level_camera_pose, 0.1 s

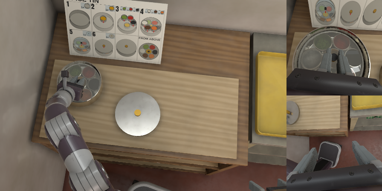R 420 1144 42, -19 90 39, 98 18 7, 94. L -261 1342 478, 20 70 68, 96 0 -28, 19. Base. Camera 1423, 1 96 29, 100 -1 0
R605786260481590539598518507094 L435835369520570568596500472019 B500500500

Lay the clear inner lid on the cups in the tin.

L435836369520570568596500472046
